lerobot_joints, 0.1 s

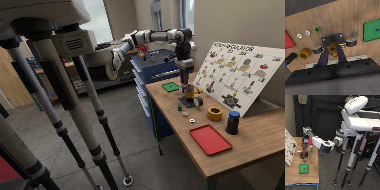R joints -59 103 84 125 -104 -87 -65, 630 -29 986, 1 1 -100, 1 100 1, 27. Torso joints 653. Base. Camera 309 -633 1282, 12 88 -46, 96 -22 -17
{"j1.pos": -59.4, "j2.pos": 103.3, "j3.pos": 84.3, "j4.pos": 124.6, "j5.pos": -103.7, "j6.pos": -87.3, "j7.pos": -64.7, "grip.pos": 25, "t1.pos": 652.7, "forward.pos": 0.0, "left.pos": 0.0, "turn_left.pos": 0.0}

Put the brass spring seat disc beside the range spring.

{"j1.pos": -62.0, "j2.pos": 100.8, "j3.pos": 87.8, "j4.pos": 132.1, "j5.pos": -99.4, "j6.pos": -84.6, "j7.pos": -69.2, "grip.pos": 0, "t1.pos": 652.8, "forward.pos": -0.2, "left.pos": 0.0, "turn_left.pos": 0.0}
